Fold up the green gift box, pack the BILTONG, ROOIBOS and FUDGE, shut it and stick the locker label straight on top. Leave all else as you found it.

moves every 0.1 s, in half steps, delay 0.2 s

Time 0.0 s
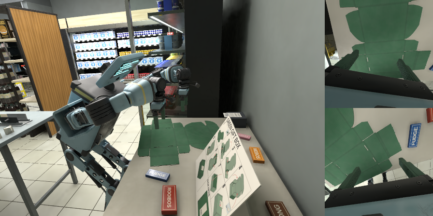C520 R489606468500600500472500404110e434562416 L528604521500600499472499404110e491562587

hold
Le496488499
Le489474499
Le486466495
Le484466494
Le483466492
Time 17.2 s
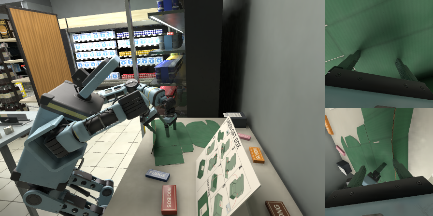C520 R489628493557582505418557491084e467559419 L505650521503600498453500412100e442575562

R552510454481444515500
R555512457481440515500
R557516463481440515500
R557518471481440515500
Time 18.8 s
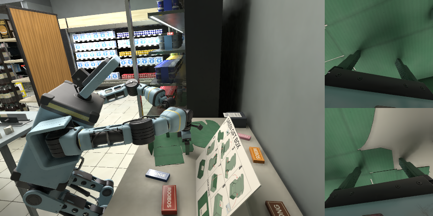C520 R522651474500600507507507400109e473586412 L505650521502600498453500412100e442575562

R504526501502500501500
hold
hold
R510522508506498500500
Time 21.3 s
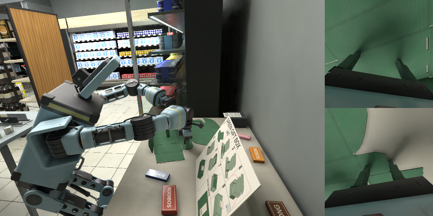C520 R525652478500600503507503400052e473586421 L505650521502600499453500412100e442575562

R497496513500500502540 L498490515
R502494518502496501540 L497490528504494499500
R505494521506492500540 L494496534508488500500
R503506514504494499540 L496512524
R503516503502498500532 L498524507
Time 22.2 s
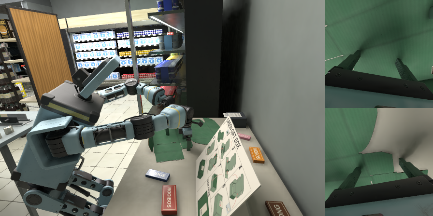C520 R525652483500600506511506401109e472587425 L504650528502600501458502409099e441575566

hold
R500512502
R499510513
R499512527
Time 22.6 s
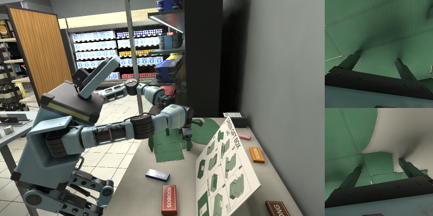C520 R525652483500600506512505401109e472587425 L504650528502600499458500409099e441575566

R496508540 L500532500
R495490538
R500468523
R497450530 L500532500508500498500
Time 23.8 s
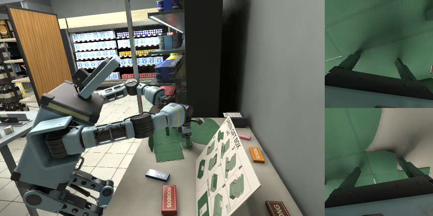C520 R524651486499600506511506401110e471588428 L504650528501600499458500409099e441575566

R500468523
R498458532
R496456540504500501500
R495456553515498502500
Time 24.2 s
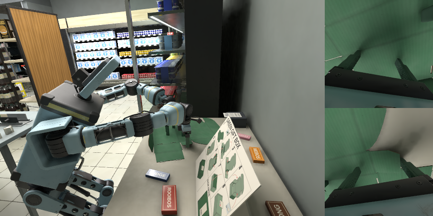C520 R524648488499600505510505401110e470587432 L504650528501600500458500409099e441576566

R495460561526498504491
R498470556532500502500
R500482548532500502474
R502498539530500505500
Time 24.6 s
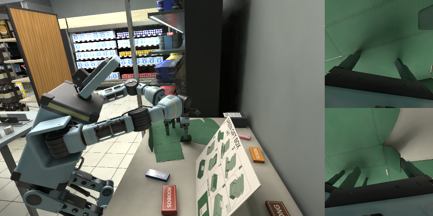C520 R523638498498599514511514402104e468583438 L504650528501600499458500409099e441575566

R500510533528500503468
R501526527523500502500
R502538522517500502486
R501548520
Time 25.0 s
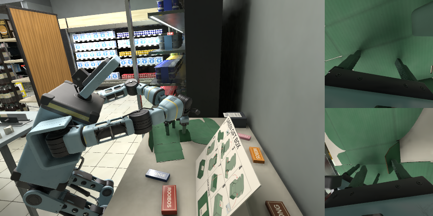C520 R522636507496594535510535407064e470586434 L504650528501600499458500409099e441575566

R502548516
R502536510
R503520503
R504510501
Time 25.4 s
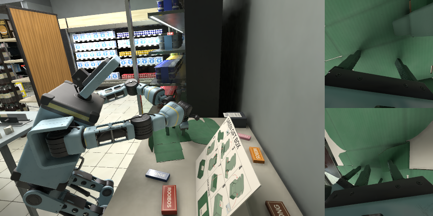C520 R521645512495591542510542410050e470592434 L504650528501600499458500409099e441575566

hold
hold
hold
hold
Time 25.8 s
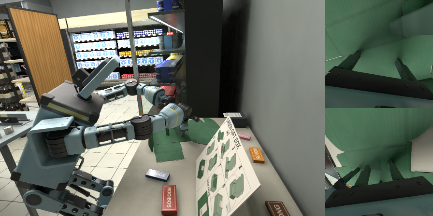C520 R521647512495591542510542410050e469593435 L504650528501600499458500409099e441576566

hold
R504474499
R504442493
R502420483
R498422469502500501505e512450456
R494444452502502501500
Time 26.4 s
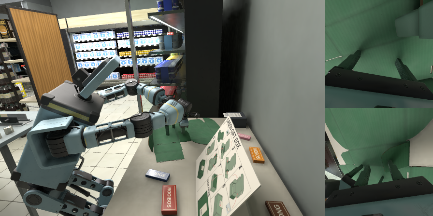C520 R521638511496591542510542410050e470589434 L504650528501600499458500409099e441575566

R491470438500508500500
R486482437501528498500
R483486442503546497500
R473490451503554497500
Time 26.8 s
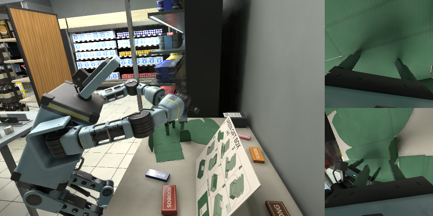C520 R519627500499590543505543410055e472581419 L504650528501600499458500409099e441576566

R459492461506556499500e480442421
R449496470506556499500e477438440
R444498481506556499500
R442502492506556499500
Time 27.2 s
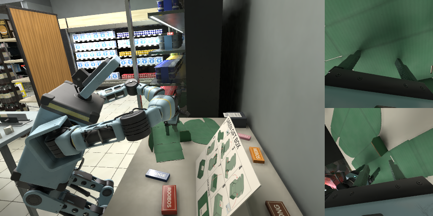C520 R513624490517589543474546415055e470571397 L504650528501600499458500409099e441576566

R442504498504554499500e489466505
R440504501503554497500e498486517
R439500503505558497500e503494528
R436500508505564497500e501482553
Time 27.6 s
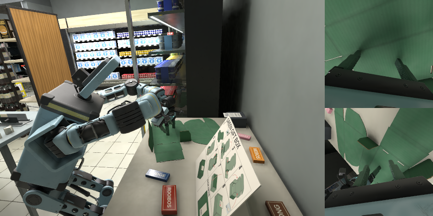C520 R498624487537586534441550437055e467561393 L504650528501600499458500409099e441575566

R431500511505566497500e496470575
R429500514507566496500e492470589
R436508516506552499500e492482582
R440522517502530500500e494494567
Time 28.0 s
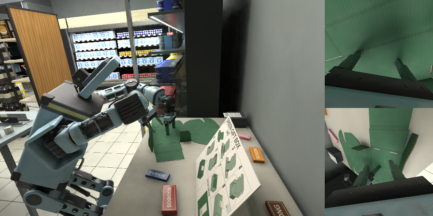C520 R482623489553584516421555473055e466557404 L504650528501600499458500409099e441576566

R459542517500514500500e499508554
R482562517
R514548515
R542510510502500500500
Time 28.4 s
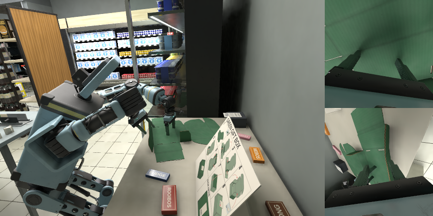C520 R471629492556583506418556491055e465556420 L504650528501600499458500409099e441575566

R557490506501500498500
R563496505501498496500
R563508505
R559518506500500498500
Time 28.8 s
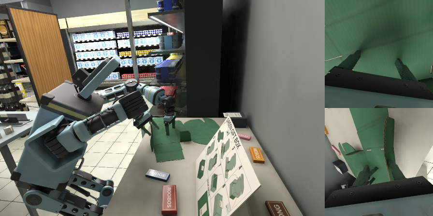C520 R479632494557582506419558492055e467560421 L504650528501600499458500409099e441575566

R551526506
R543530506e505518505
R534532504e503512505
R528530503e504516507
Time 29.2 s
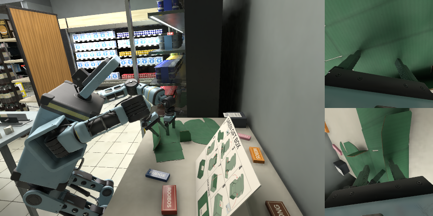C520 R491636495558581506419558491055e468564420 L504650528501600499458500409099e441575566

R521528503
R521532501
R521536501
R519538501
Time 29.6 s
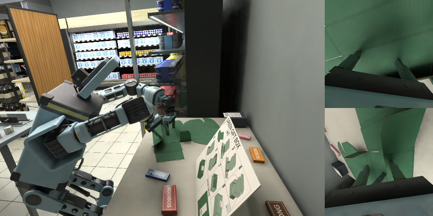C520 R493639496557582507419558491055e469566421 L504650528502600499458500409099e441576566

R519538501
hold
R515532502501500496500
R511522501
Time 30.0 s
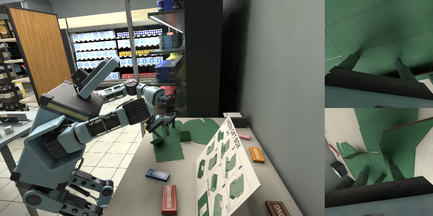C520 R494641496557582507419557491054e469567421 L504650528502600499458500409099e441576566

hold
hold
hold
R511524501
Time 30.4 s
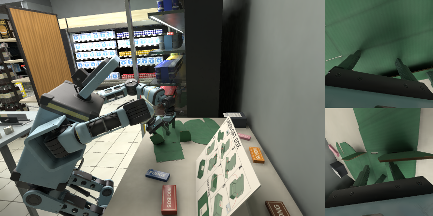C520 R495642496558581507419558491054e469568421 L504650528502600499458500409099e441576566

R511528501
hold
R509522502
R500494500
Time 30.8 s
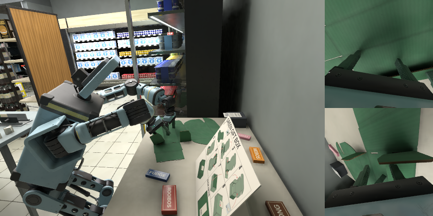C520 R495643496558581507419558491054e470568421 L504650528502600499458500409099e441576566

R489462499
R476440494
R471434493500496498524 L500528502
R485448500489472507500 L500508502
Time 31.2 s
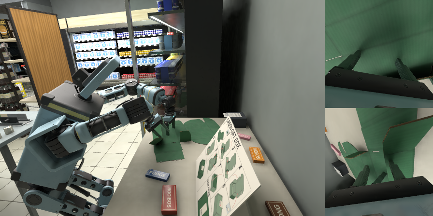C520 R493637496558581507419558491055e469566421 L504650528501600499458500409099e441575566

R504468509481448515500e495480472 L501486506508498498511
R519494518478436518500 L507466535504486499500
R523512525476434518500 L513454569500472498500
R526524529476434520500 L526468586496464499500e487492524
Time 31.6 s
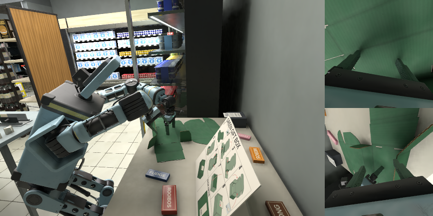C520 R491627496550586513421551465079e467559415 L505648529501600502460502408108e440574566

R526528529476434520500 L539484587494464501500e494506510
R522532523476434518500 L542490586494466501500
R516534523478432518500 L541496582496466501500
R509536520478432518500 L533522566496464501500
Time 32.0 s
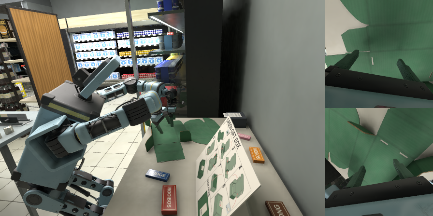C520 R496632502528595516444530423079e469566417 L511641547501600498485498401110e438573571

R504540517476434518500 L523550544496468501500
R500544515476434518500 L512554522498480499500
R497544511478438518500 L504540507
R494542510486462512500 L500522502
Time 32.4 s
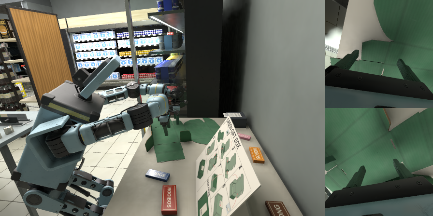C520 R498641506507599508487508401079e470576428 L517647560501600494509494401110e441581568

R494544510497486503500
R500542506
R500536502
R502530501
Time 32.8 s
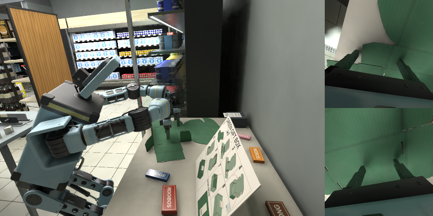C520 R497650508500600501511501401079e468584437 L518650560502600496511496401109e441583568

R502532500
R502534500500500502500
hold
hold
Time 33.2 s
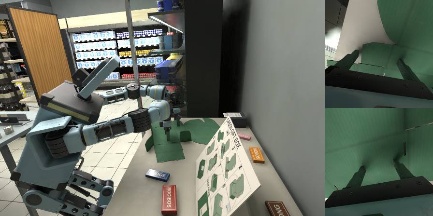C520 R497652509500600500510500401079e468586438 L517650560502600496511496401110e441584568

L504512501
L508512498497498503500
L511512485
L511506470
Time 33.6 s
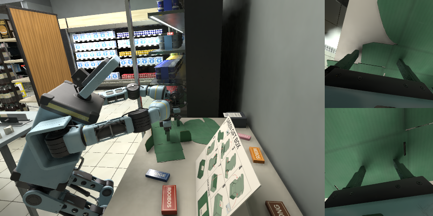C520 R497652509500600500510500401079e468586438 L518650560502600496511496401109e441584568

L510488467
L508468475496502499500
R504504499500500500500 L501510504500500500500
hold
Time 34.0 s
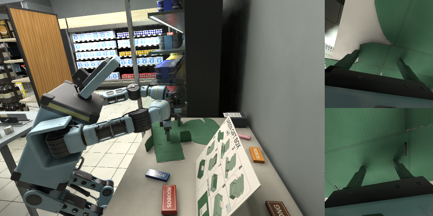C520 R497652509500600500510500401079e468586438 L519648558501600496512496401110e442584565

R504504501
hold
hold
L500504500498500500460
L500504500498500500460
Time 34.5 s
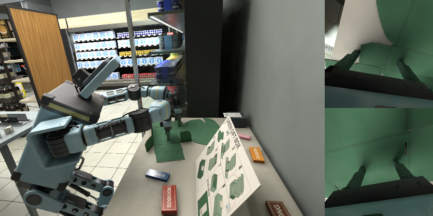C520 R498652508500600500510500401079e468586438 L519650558501600497512497401110e442584565

L500504500500500500460
L501504496498500500460
L500504494498500500466
hold
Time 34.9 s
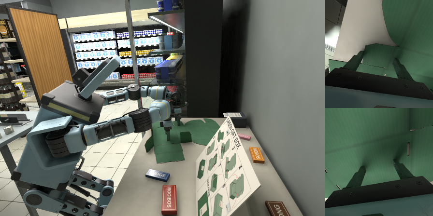C520 R498652509500600500510500401079e468585438 L519650559501600497512497401075e442584565

hold
L500506494
hold
hold
R500492500 L501496496500500502540
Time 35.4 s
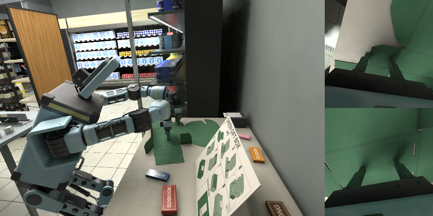C520 R498652508500600500510500401079e468585438 L519650559501600496512496401051e442584566

R500484498 L501488496500500502540
R499486480500502500500 L501486496500500500540
R497498462 L499492490500500500535
R500512469 L501500479500504500500
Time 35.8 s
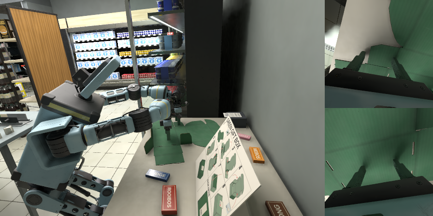C520 R497650508500600500510500401079e468585438 L519648558500600496512496401082e442584565

R501524487 L503504472498506500500
R499528496500500500500 L504508483
R500526498 L501510496498502500500
R500528498 L501514498
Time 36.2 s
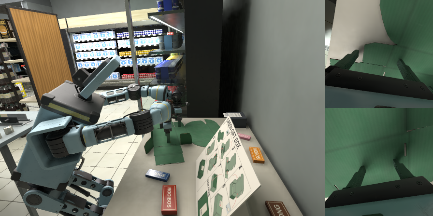C520 R497652503500600500510500400079e470584431 L519648554500600495510495401110e443584564

L504516499
L504512499
hold
hold
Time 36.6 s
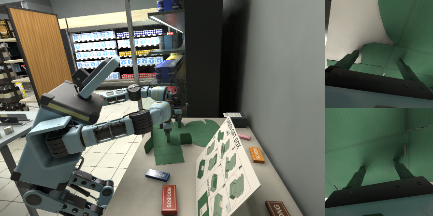C520 R497652503501600500510500400079e470585431 L519650554500600495509495401110e443585563

L504510484
L507506471
L507488463
L505468470
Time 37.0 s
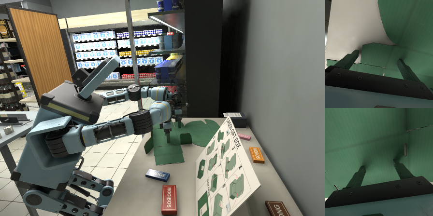C520 R497652503501600500510500400079e470585431 L519650553500600497510496401110e444585562

L505452462
R500528500500500500500 L503458464
L500496494
L498536525
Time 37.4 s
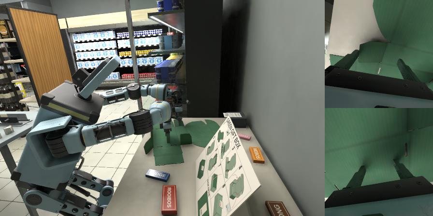C520 R497652502500600500509500400079e470585431 L520642549501600497509497400110e444582560

L499554527
L501548512
L503528489
L506506476
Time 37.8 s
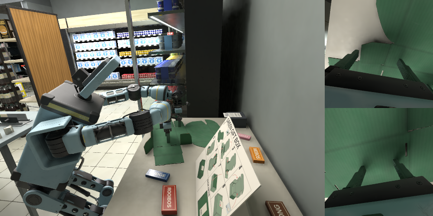C520 R497652502501600500509500400079e470585431 L519648552500600495509495401110e444584562

R500528500 L506486474
L504468474
L506456466
L506456457
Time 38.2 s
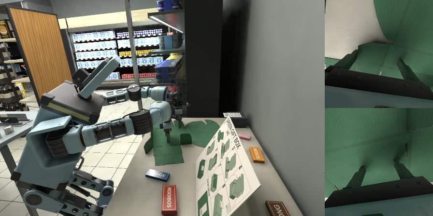C520 R497652502501600500509500400079e470585431 L520647550500600496510496401110e444585561

L507458447485500500500e502474485
L510462440473500499491
L509472444468500498500
L507484453468500498468
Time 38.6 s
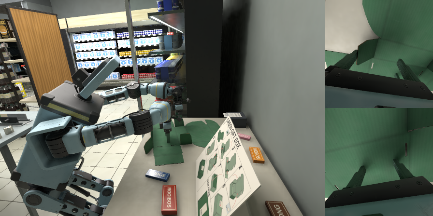C520 R497652502501600500509500400079e470585431 L520637541501600490510490401110e444579558

L507498461468500498500
L506510467470500497468
L506526476477500498500
L505540478484500500486
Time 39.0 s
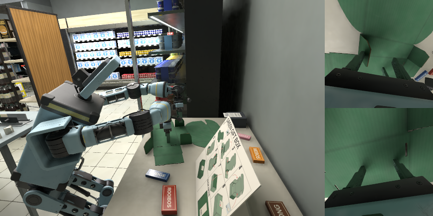C520 R497652502501600500509500400079e470585431 L521634531503595468509468406072e444580559

L504548483492500500500
L502548485
L504534491
L503520495
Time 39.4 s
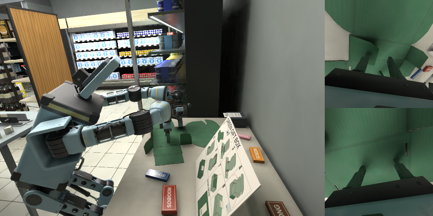C520 R497652502501600500509500400079e470585431 L522642526503591458508458409050e444586561

hold
hold
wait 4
L507488511513500503500
L513468526530500503490
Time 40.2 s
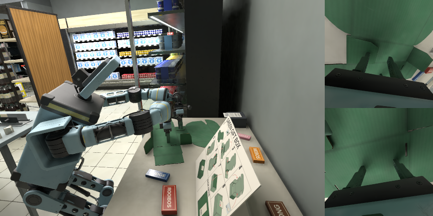C520 R497652502501600500509500400079e470585431 L522644526504591459508459409050e445588560

L516462546538500503500
L511472561538500505481
L507488570538500505500
L504500573536500503488
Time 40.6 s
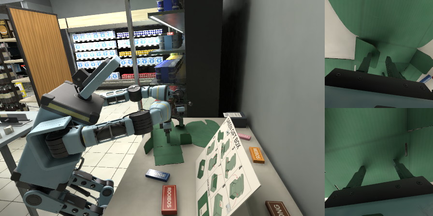C520 R497652502501600500509500400079e470585431 L523639531502597476509476403040e446584553

L502502555523500502500
L502502531
hold
L503504503
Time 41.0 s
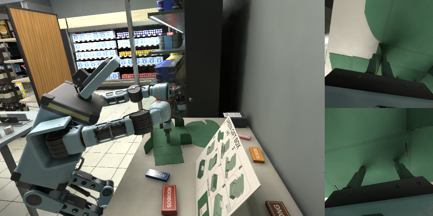C520 R497652502501600500509500400079e470585431 L524637545499600500510500400015e448583548

L502504501500500500485
hold
L502502501
hold
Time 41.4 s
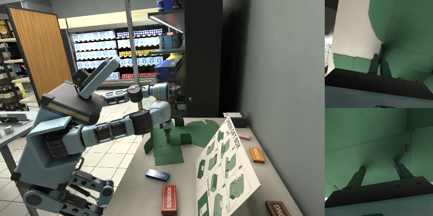C520 R497652502501600500509500400079e470585431 L524637546500600500509500400004e447583548

L503502505
L504500507502498493500
L498496507502498485500
L496494507503498481500
L493494506503498479500e471454565
